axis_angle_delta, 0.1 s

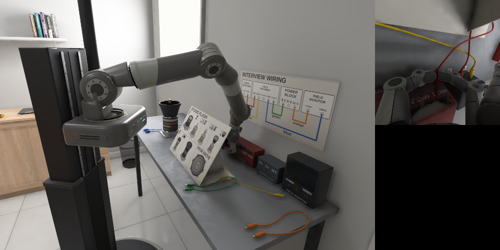R 514 471 38, -22 34 -91, -52 75 41, 3, tips 0 -15 157, 30 126 155, 0 11 160, -30 124 158. Base. Camera 463 -691 579, -14 93 -33, 99 15 1

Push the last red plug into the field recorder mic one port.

position: 0.4 0.2 0.1; rotation: 0.33 -0.82 -0.47 0.1; gripper: 0.0; thumb: 0.0 1.5 -1.0; index: 0.0 0.0 0.0; middle: 0.0 -2.5 -1.8; ring: 0.0 0.2 -0.2
base: 0.0 0.0 0.0
